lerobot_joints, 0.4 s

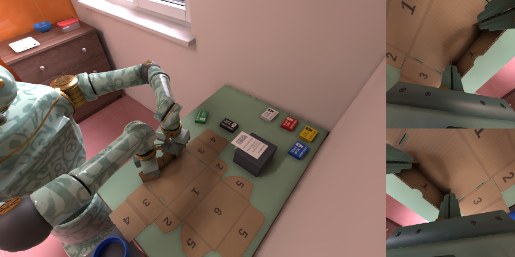R joints 126 -6 -106 79 -97 91 -160, 512 92 58, 1 1 -100, 55 -84 0, 2. L joints 107 42 -83 101 130 -117 3, 557 195 58, 0 -1 -100, -99 10 0, 2. Torso joints 148. Base. Camera 775 -197 686, -22 62 -75, 96 27 -6
{"right_j1.pos": 125.7, "right_j2.pos": -5.7, "right_j3.pos": -106.1, "right_j4.pos": 78.8, "right_j5.pos": -96.9, "right_j6.pos": 90.8, "right_j7.pos": -160.4, "right_grip.pos": 2, "left_j1.pos": 106.7, "left_j2.pos": 42.0, "left_j3.pos": -82.6, "left_j4.pos": 101.5, "left_j5.pos": 129.6, "left_j6.pos": -117.5, "left_j7.pos": 3.0, "left_grip.pos": 2, "t1.pos": 147.5, "forward.pos": 0.0, "left.pos": 0.0, "turn_left.pos": 0.0}

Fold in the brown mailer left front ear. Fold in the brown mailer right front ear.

{"right_j1.pos": 125.3, "right_j2.pos": -0.7, "right_j3.pos": -105.6, "right_j4.pos": 83.0, "right_j5.pos": -99.2, "right_j6.pos": 92.2, "right_j7.pos": -129.7, "right_grip.pos": 22, "left_j1.pos": 111.0, "left_j2.pos": 40.1, "left_j3.pos": -88.3, "left_j4.pos": 93.7, "left_j5.pos": 128.9, "left_j6.pos": -113.5, "left_j7.pos": 27.2, "left_grip.pos": 22, "t1.pos": 146.4, "forward.pos": 0.0, "left.pos": 0.0, "turn_left.pos": 0.0}
